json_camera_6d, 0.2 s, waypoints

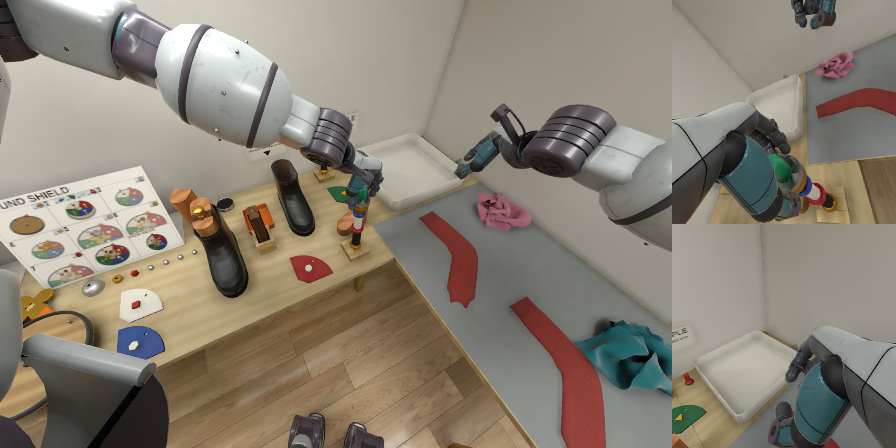R 330 -153 613, -37 28 89, 61 -64 46, 18, tips 24 31 133, 25 85 135, 9 55 93. L 71 -77 655, -1 62 78, -64 59 -48, 57, tips 21 -19 153, 34 -97 155, 9 -96 155. Base. Camera 1505, 0 -62 -78
{"right": {"position": [0.330, -0.153, 0.613], "rotation": [-0.697, -0.714, -0.063, 0.614, -0.641, 0.460], "gripper": 0.018, "thumb": [0.024, 0.031, 0.133], "index": [0.025, 0.085, 0.135], "middle": [0.009, 0.055, 0.093]}, "left": {"position": [0.071, -0.077, 0.655], "rotation": [0.764, 0.509, -0.396, -0.645, 0.594, -0.481], "gripper": 0.057, "thumb": [0.021, -0.019, 0.153], "index": [0.034, -0.097, 0.155], "middle": [0.009, -0.096, 0.155]}, "base": [0.000, 0.000, 0.000]}

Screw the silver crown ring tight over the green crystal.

{"right": {"position": [0.330, -0.152, 0.613], "rotation": [-0.697, -0.714, -0.062, 0.614, -0.640, 0.462], "gripper": 0.019, "thumb": [0.024, 0.031, 0.133], "index": [0.025, 0.085, 0.135], "middle": [0.009, 0.054, 0.092]}, "left": {"position": [0.071, -0.075, 0.655], "rotation": [0.965, 0.209, -0.157, -0.261, 0.752, -0.606], "gripper": 0.057, "thumb": [0.021, -0.019, 0.153], "index": [0.034, -0.096, 0.155], "middle": [0.009, -0.096, 0.155]}, "base": [0.001, 0.000, 0.000]}
